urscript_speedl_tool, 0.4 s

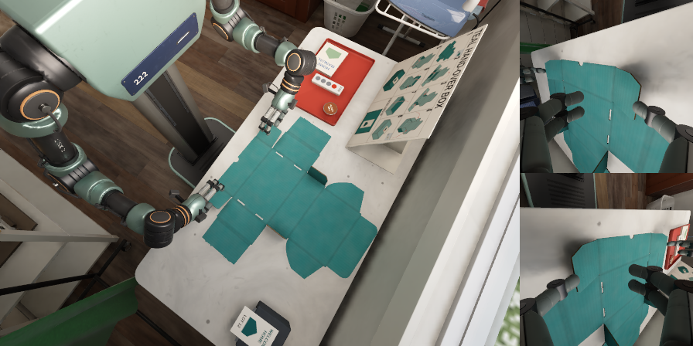R -179 784 151, 39 78 50, 48 -63 61, 65, tips 0 -45 137, 12 37 138, -12 37 138. L 4 783 387, -38 78 -50, 48 63 62, 65, tips 0 44 138, 12 -38 138, -12 -38 138. Base. Camera 853, -4 96 28, 100 4 0

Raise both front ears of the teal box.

speedl(in_tool([0.000, 0.136, 0.031, -0.44, 0.00, 0.00]), a=5) # right
rq_move(143) # right
set_thumb([0.000, 0.011, -0.003]) # right
set_index([0.000, 0.000, 0.000]) # right
set_middle([0.000, 0.000, 0.000]) # right
speedl(in_tool([0.000, -0.137, 0.032, 0.44, 0.00, 0.00]), a=5) # left
rq_move(146) # left
set_thumb([0.000, -0.007, -0.002]) # left
set_index([0.000, 0.000, 0.000]) # left
set_middle([0.000, 0.000, 0.000]) # left
set_base([0.000, 0.000, 0.000])
